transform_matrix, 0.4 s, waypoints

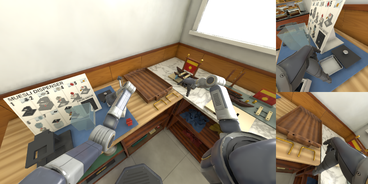R 562 -461 150, 17 3 -99, 97 17 17, 72, tips 15 -12 123, 15 106 124, 6 44 75, -10 40 66, -21 39 60. L 616 104 86, 45 15 -88, 26 -96 -3, 72, tips 15 12 123, 15 -106 124, 6 -44 74, -10 -40 66, -21 -39 60. Base. Camera 114 -17 654, 69 -13 -71, -19 -98 0
right matrix: -0.175 0.970 0.169 0.562 0.985 0.172 0.032 -0.461 0.002 0.172 -0.985 0.150; gripper: 0.072; thumb: 0.015 -0.012 0.123; index: 0.015 0.106 0.124; middle: 0.006 0.044 0.075; ring: -0.010 0.040 0.066; little: -0.021 0.039 0.060
left matrix: 0.853 0.262 0.451 0.616 0.217 -0.965 0.149 0.104 0.474 -0.029 -0.880 0.086; gripper: 0.072; thumb: 0.015 0.012 0.123; index: 0.015 -0.106 0.124; middle: 0.006 -0.044 0.074; ring: -0.010 -0.040 0.066; little: -0.021 -0.039 0.060
base: 0.000 0.000 0.000

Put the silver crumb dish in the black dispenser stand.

right index: 0.016 0.106 0.124; middle: 0.006 0.043 0.075; little: -0.021 0.040 0.061
left matrix: 0.809 0.361 0.464 0.616 0.311 -0.932 0.185 0.103 0.499 -0.005 -0.867 0.068; middle: 0.006 -0.044 0.075
